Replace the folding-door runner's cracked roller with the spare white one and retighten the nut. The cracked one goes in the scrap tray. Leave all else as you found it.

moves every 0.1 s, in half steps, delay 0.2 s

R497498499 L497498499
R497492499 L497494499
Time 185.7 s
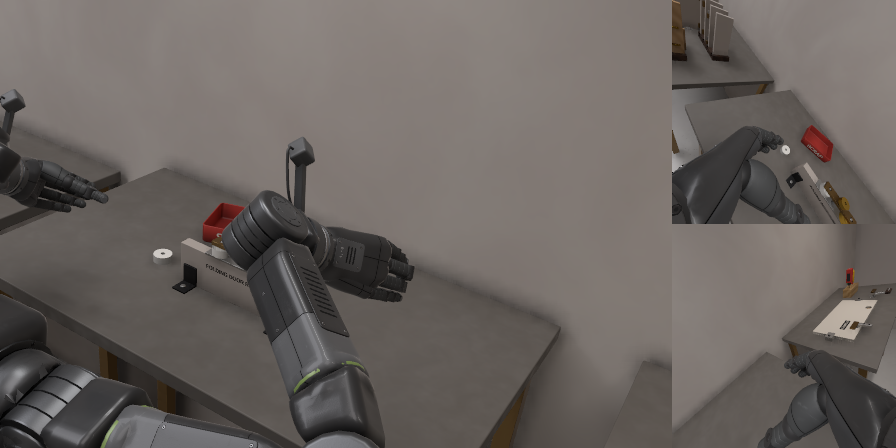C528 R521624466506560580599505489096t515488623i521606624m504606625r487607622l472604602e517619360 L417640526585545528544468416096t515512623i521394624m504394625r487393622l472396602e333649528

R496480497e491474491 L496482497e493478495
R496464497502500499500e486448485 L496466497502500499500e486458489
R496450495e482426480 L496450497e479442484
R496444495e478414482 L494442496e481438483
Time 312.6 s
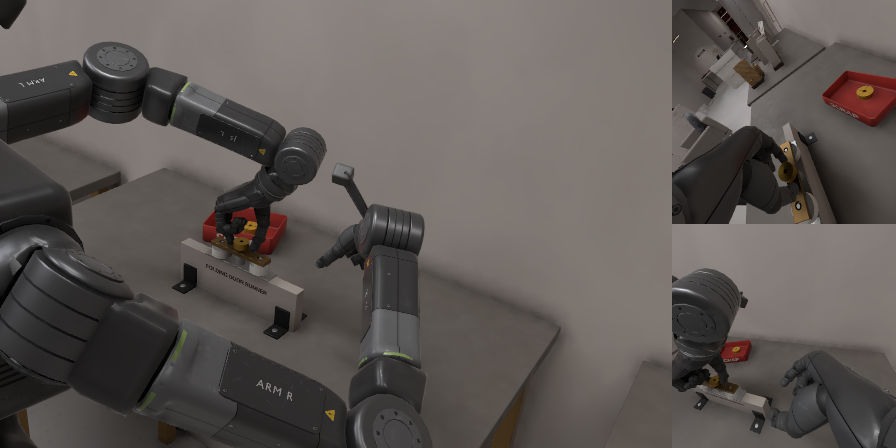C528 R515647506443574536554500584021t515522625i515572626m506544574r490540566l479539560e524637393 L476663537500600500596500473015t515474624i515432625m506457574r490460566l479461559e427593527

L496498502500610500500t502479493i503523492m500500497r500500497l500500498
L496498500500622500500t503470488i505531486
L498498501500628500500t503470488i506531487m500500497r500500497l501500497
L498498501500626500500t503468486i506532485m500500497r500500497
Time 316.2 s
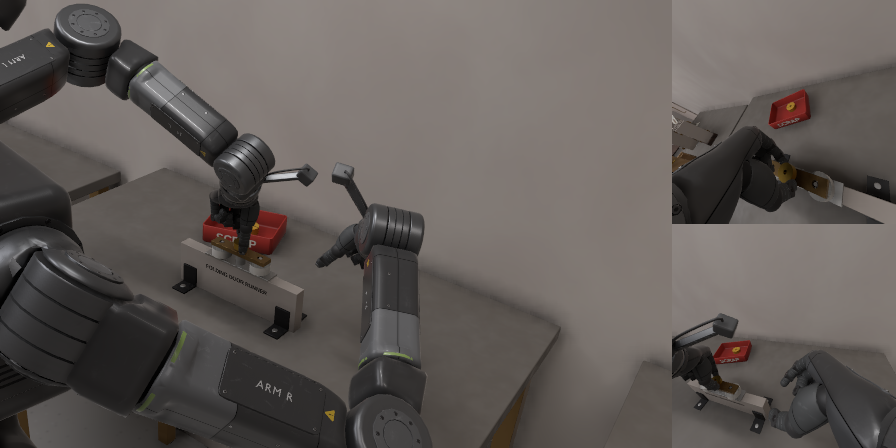C528 R514647506443574536554500584021t515522625i515572626m506544574r490540566l479539560e524637393 L476663537500600500500500400010t515471624i515436625m506457569r490460561l479460555e407581539

L497498499500626500500t502483495m500500497r500499497l500500498e401492530
L497498499500622500500t501491498i501509498m500500499r500500499l500500499
L497498499500610500500t499500500i500501500m500500502r500500501l500500501e426510518
L499498498499564498500t499501500i500499500m500500502e452534516
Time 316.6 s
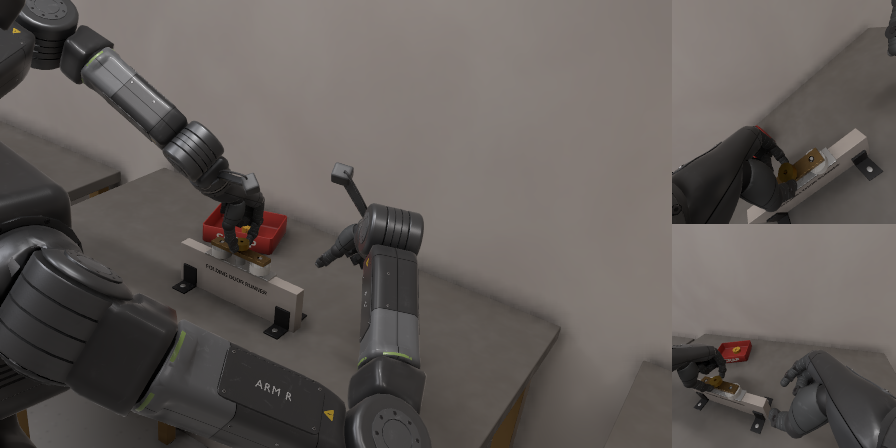C528 R514647506443574536554500584021t515522625i515572626m506544574r490540566l479539560e524637393 L476663537499600500426499433010t516471624i516435625m507456565r490459558l479460553e389579545

L498498501499492498500t499502500
L500498500499426498500t499502500i500499500r500500501
L500500500500390500500t499503500i500498500
L501498497500376500500t500502500
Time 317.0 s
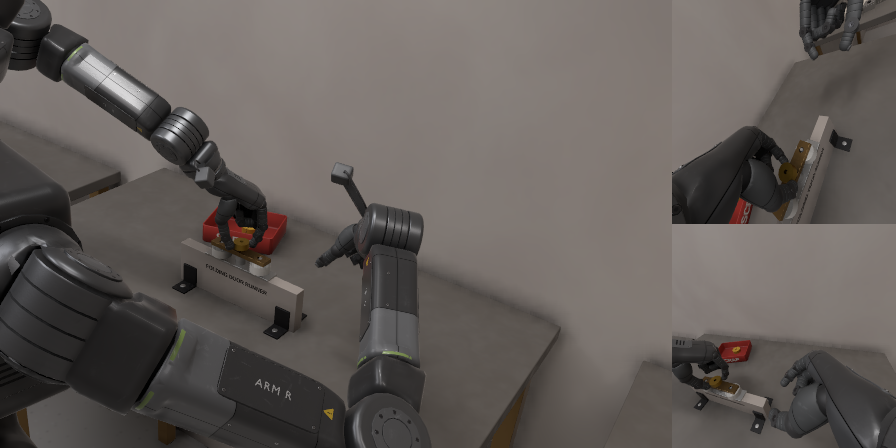C528 R514647506443574536554500584021t515522625i515572626m506544574r490540566l479539560e524637393 L476663537500600500411500454013t515473624i516433625m507456567r490460560l479460554e385584547

L501498497500370500500t500502500m500500502r500500502l501500502
L499498498502370499500i500499500m500500504l500500502
L497498499501370502500m500500505r500500503l500500503e607510455
L497498499501372502500i499499500m500500504
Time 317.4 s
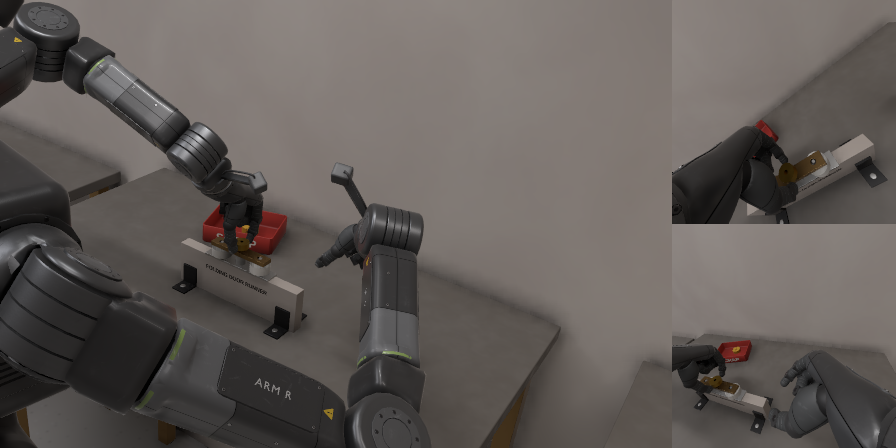C528 R514647506443574536554500584021t515522625i515572626m506544574r490540566l479539560e524637393 L476663537501600499470499405017t515476624i516431625m507457568r490460561l479460555e402587542

L499498498501370502500r500500502
L498498496501370502500m500500502r500500502l500500502
L496498497498372501500e568526456
L495498498498380501500t500496500i500505500r500500502l500501502e558518459
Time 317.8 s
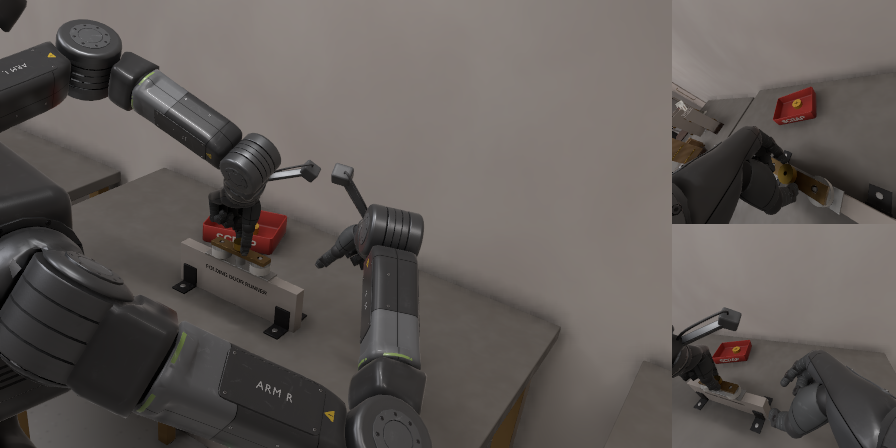C528 R515647505443574536554500584021t515522625i515572626m506544574r490540566l479539560e524637393 L476663537501600500551500414018t515476624i515430625m507457573r491460564l479460557e419592534

L497496499500392500500e548506461
L497496499500420500500t500496500i500505500
L497498499500456500500t500496500i500501500
Lt501497499i501506498
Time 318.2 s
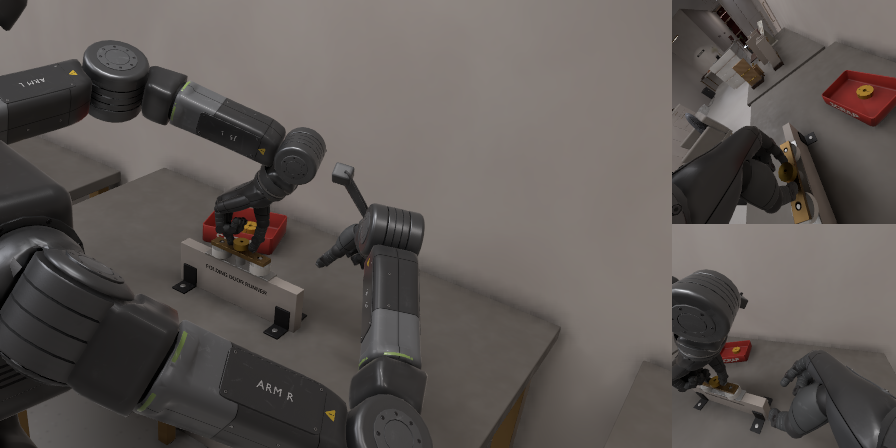C528 R515647506443574536554500584021t515522625i515572626m506544574r490540566l479539560e524637393 L476663537500600500596500473013t515473624i515433626m507457574r491460566l478461560e427594527

Lt502485495i503519494m500500498r500500498l501499498
Lt503471489i505532487m500500497r500500497
L498498501502504499500t504463483i507538481m500500497l501500497
L498498501502520499500m500500497r500500497l500500497
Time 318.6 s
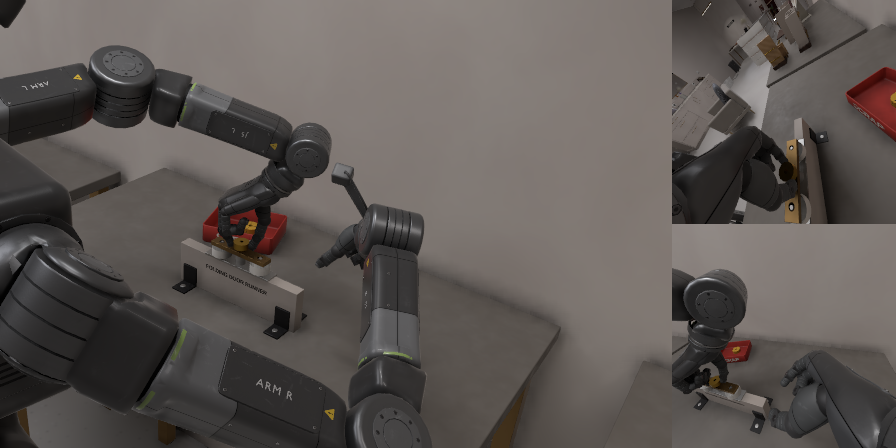C528 R514647506443574536554500584021t515522625i515572626m506544574r490540566l479539560e524637393 L476663537500600499599500485010t515470623i515435625m507457573r491460565l479461559e428595527

L498498501500540500500t505463482i505538480m500500497r499500497
L498498501500564500500t505466484i506536482m500500497l500500498
L498498501500580500500t505469487i506533485m500500497r500500497l501499498
L498498501499586498500t505473489i505529487m500500497l501499498
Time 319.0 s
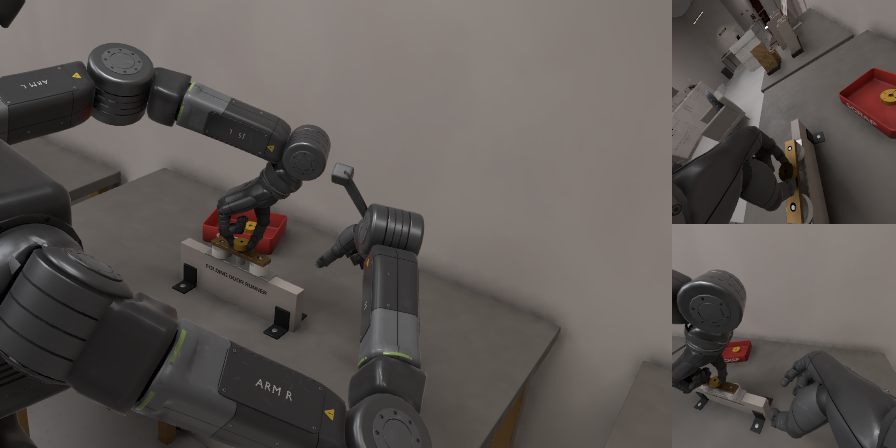C528 R514647505443574536554500584021t515522625i515572626m506544574r490540566l479539560e524637393 L476663537500600500595500469008t514469623i516435625m507457569r490460561l479460555e426592528

L498498501499588498500t504477491i505526490m500500497r500499497l500499498
L498498501500588500500t503481493i504522492m500500497r500499497l500500498
L499498503500588500500t502483495i502520494m500499498l500500498
L499498503500588500500t505480493i499523491m500499498r500499498l500499498
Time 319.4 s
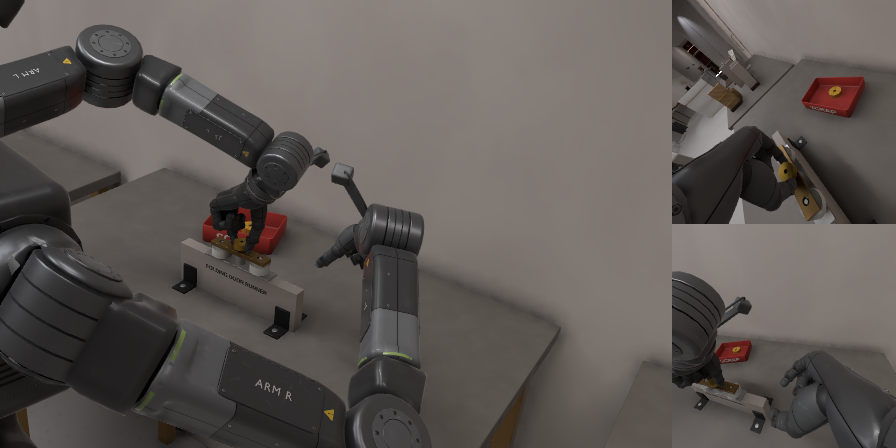C528 R514647505443574536554500584021t515522625i515572626m506544574r490540566l479539560e524637393 L476663536500600499564500423009t514470623i519435626m507457565r490459558l479459553e420586532

L498498501499588498500t505477492i502524491m500499499
L498498501499588498500t504479493i503521492r499498499e443472525
L498498501500586500500t503481494i503520493
L500498500500588500500t502482495i503518494
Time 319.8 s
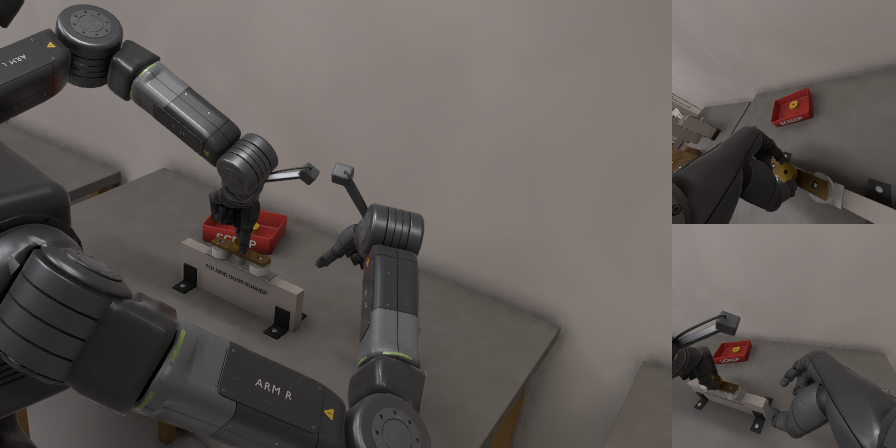C528 R514647506443574536553500584021t515522625i515572626m506544574r490540566l479539560e524637393 L476663537500600500511500401010t516471624i515436625m507455563r490458556l478458551e410581537

L500498500499588498500
L500500500499588498500t501483495i503517495
L499498498499588498500i503516495
L499498498500588500500
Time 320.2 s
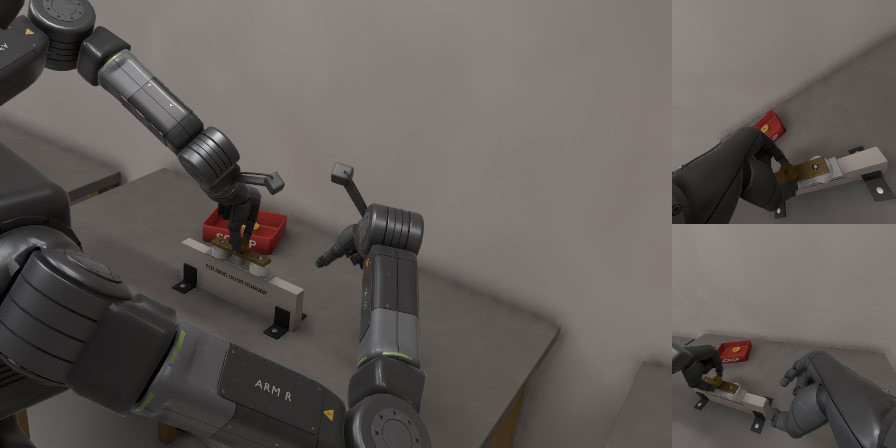C528 R514647506443574536554500584021t515522625i515572626m506544574r490540566l479539560e524637393 L476663537500600499455499411011t516471624i515436625m507455563r490457556l478458551e397579542

L499500498500586500500t501487496i502512496e436516519
L499500498499580498500t499496499i500504499
L499498498499562498500t498501500i500499500e460526513
L499500498499510498500t497502500
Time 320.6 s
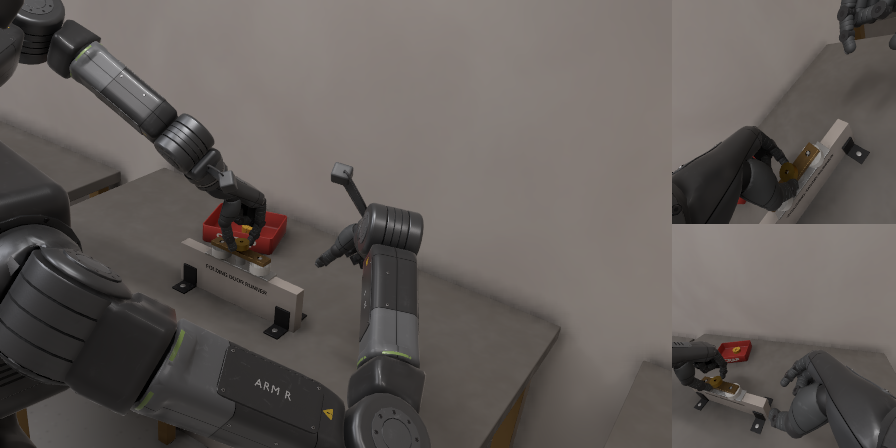C528 R514647506443574536554500584021t515522625i515572626m506544574r490540566l479539560e524637393 L476663537499600500414499449011t518471624i515436625m507455563r490457556l478458551e385580546

L499500498500452500500t497502500i500499500
L499498498500404500500t498502500i500499500
L501496497502382499500t499504500i500496500
L499496498502374499500t500503500m500500501
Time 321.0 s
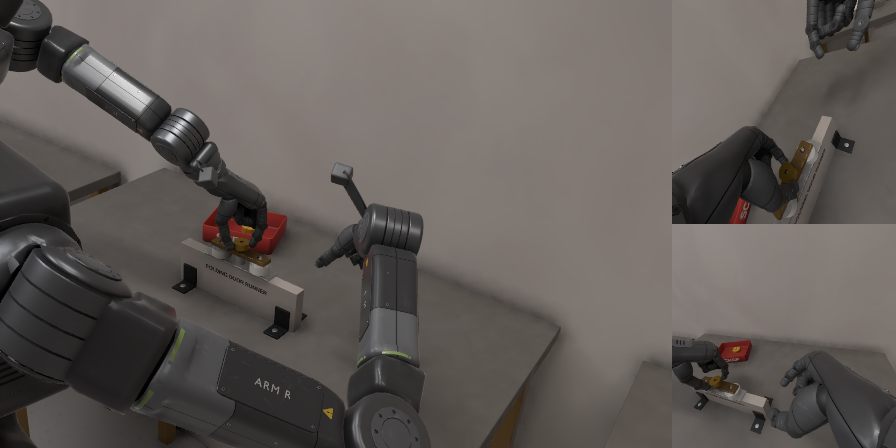C528 R514647506443574536554500584021t515522625i515572626m506544574r490540566l479539560e524637393 L476663537500600499415499447015t516474624i515433626m507455563r490457556l478458551e387584546

L499498498503372501500m500501505r500501502l500501501e608508466
L497498499501370502500m500502507r500502506l501502505
L499496498501372502500t499500500m500501507r500501505l500502504e605508452
L497496499501370502500m499500506r500503505l501502504
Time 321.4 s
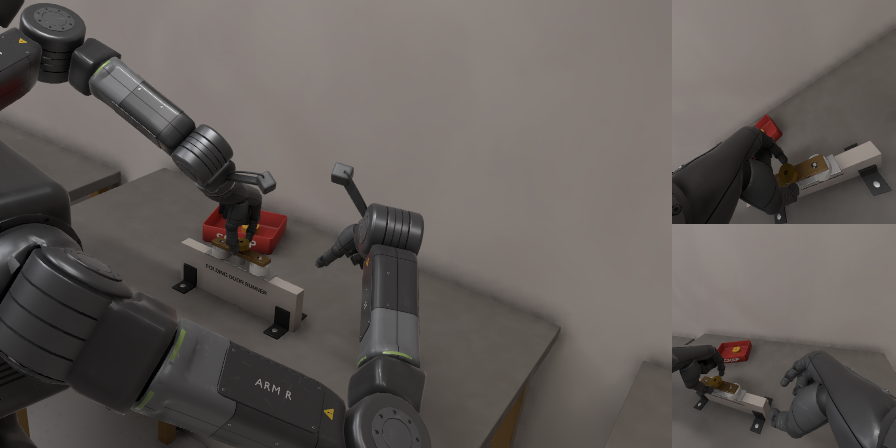C528 R514647506443574536554500584021t515522625i515572626m506544574r490540566l479539560e524637393 L476663537501600499480499402019t516477624i515430626m507456566r490458557l478459551e405586541

L499496498501372502500m499500502r500502504l501502503
L496498497501372502500m500500502
L496498497501374502500t500497500i500504500m500499502r500499503l500499503e560530458
L496498500500384500500t500495500i500506500e553516462
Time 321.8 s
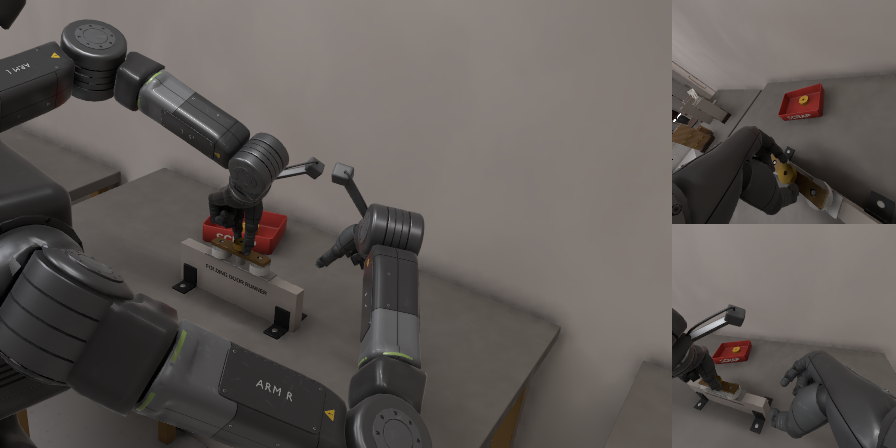C528 R515647505443574536554500584021t515522625i515572626m506544574r490540566l479539560e524637393 L476663537500600499559499419019t515477624i515429626m506457572r490461564l479462557e420591533

L498496501500406500500i500506500
L498496501500458500500t500496500i500501499
L497498499500512500500t501500500i500503499
L497498499502558499500t501486496i502517495m500500499r500500499l500500499
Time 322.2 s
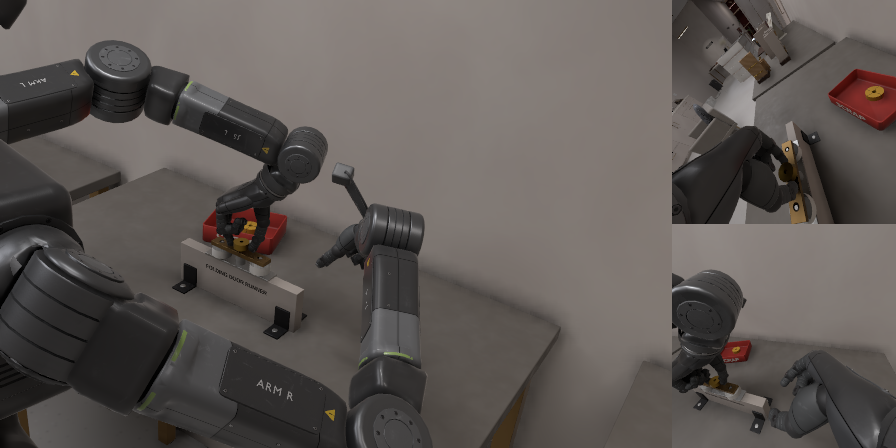C528 R515647506443574536554500584021t515522625i515572626m506544574r490540566l479539560e524637393 L476663537500600500597500477013t515473624i515433626m506456574r490460566l479461559e427594527

L496498500502578499500t503472489i505531488m500500497r500500497l501500497
L498498501500586500500t503467486i507536484
L498498501500588500500t502464483i508538481m500500497r500500497
L499498503500590500500t500464483i507539480m500500497r500500497l501500498
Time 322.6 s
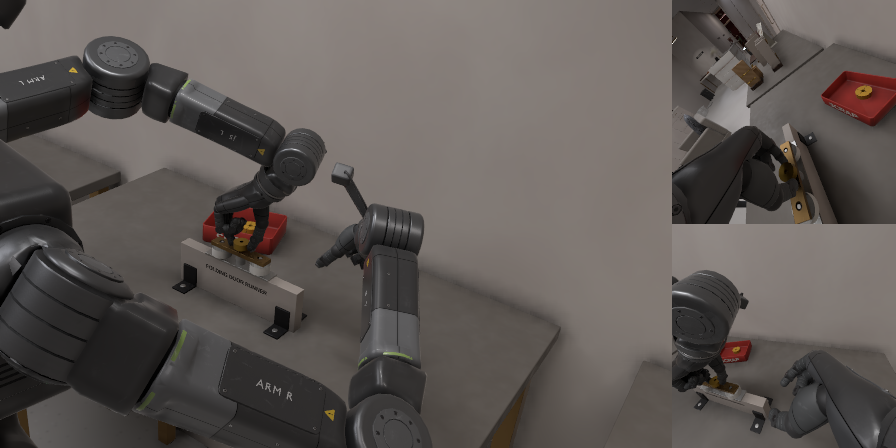C528 R514647505443574536553500584021t515522625i515572626m506544574r490540566l479539560e524637393 L476663537500600500583500445010t518471624i515435625m506456572r490460564l479461557e423590530

L496498497498590501500t499467485i507534483m500500497l500500498
L493498495498588501500t495474489i505529486m500500497r500500497l500500498
L493496495499588498500t492480492i505525489m500500497r500499497l500500498
L489498492498590501500t494487495i503518493m500500497l500499498
